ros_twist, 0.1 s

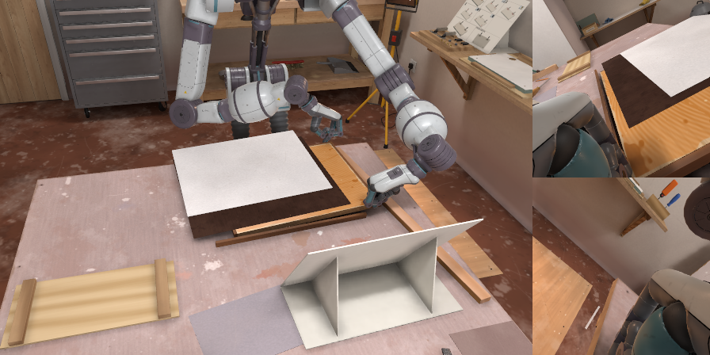R 354 179 795, 23 7 -97, 6 99 8, 0, tips 29 54 100, 29 45 146, 8 54 93. L 757 181 797, -13 -11 -99, -5 99 -10, 0, tips 30 -55 100, 27 -51 150, 8 -55 93. Base. Camera 1754 -423 1678, -79 20 -57, 24 97 2

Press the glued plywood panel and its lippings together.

right_twist: {linear: {x: -0.001, y: 0.005, z: 0.000}, angular: {x: 0.00, y: 0.00, z: 0.00}}
right_gripper: {position: 0.000}
right_thumb: {thumb_x: 0.000, thumb_y: 0.000, thumb_z: 0.000}
right_index: {index_x: 0.000, index_y: 0.000, index_z: 0.000}
right_middle: {middle_x: 0.000, middle_y: 0.000, middle_z: 0.000}
left_twist: {linear: {x: 0.002, y: 0.007, z: 0.001}, angular: {x: 0.00, y: 0.00, z: 0.00}}
left_gripper: {position: 0.000}
left_thumb: {thumb_x: 0.000, thumb_y: 0.000, thumb_z: 0.000}
left_index: {index_x: 0.000, index_y: 0.000, index_z: 0.000}
left_middle: {middle_x: 0.000, middle_y: 0.000, middle_z: 0.000}
cmd_vel: {linear: {x: 0.000, y: 0.000}, angular: {z: 0.00}}
